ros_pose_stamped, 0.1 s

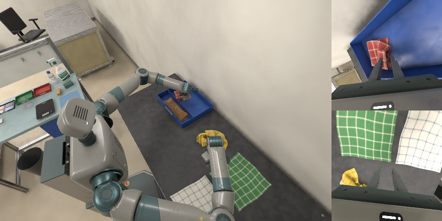R 593 -163 111, 0 0 -100, -98 -18 0, 38. L 688 484 50, 6 52 -85, -10 -85 -52, 30. Base. Camera 320 -497 1150, 12 63 -77, 93 -35 -13
right_pose: {position: {x: 0.5925, y: -0.1631, z: 0.1108}, orientation: {x: 0.767, y: -0.642, z: 0.000, w: 0.002}}
right_gripper: {position: 0.0382}
left_pose: {position: {x: 0.6885, y: 0.4836, z: 0.0500}, orientation: {x: -0.961, y: 0.059, z: -0.017, w: 0.271}}
left_gripper: {position: 0.0300}
base: {forward: 0.0000, left: 0.0000, turn_left: 0.000}

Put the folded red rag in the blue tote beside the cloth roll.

right_pose: {position: {x: 0.5926, y: -0.1632, z: 0.1107}, orientation: {x: 0.767, y: -0.642, z: 0.000, w: 0.002}}
left_pose: {position: {x: 0.6871, y: 0.4748, z: 0.0673}, orientation: {x: -0.974, y: 0.034, z: -0.007, w: 0.222}}
base: {forward: 0.0000, left: 0.0001, turn_left: 0.000}
